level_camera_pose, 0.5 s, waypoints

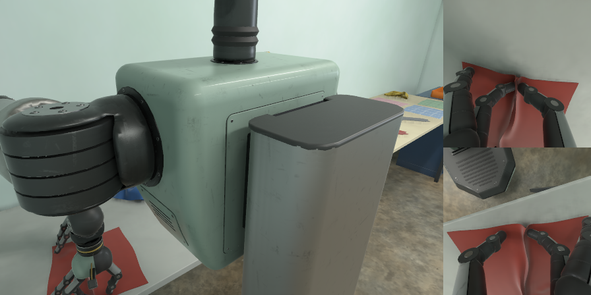R -311 666 554, -3 100 -2, -89 -3 -45, 35, tips 0 -28 144, 23 102 129, 0 25 147, -23 103 129. L -429 666 766, -5 100 -4, 82 6 57, 1, tips 0 10 143, 23 -79 145, 0 -9 146, -23 -88 140. Base. Camera 684, 1 41 91, 100 -2 0
R422666388497600498411497455035t500500500i500500500m500500500r500500500 L393667442495600496582506557001t500500500i500500500m500500500r500500500 B500500500

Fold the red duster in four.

R424667389496600497411495455020t500507501m500491500r500499501 L393667441495600496582506557000t500479488m500535477r500499499
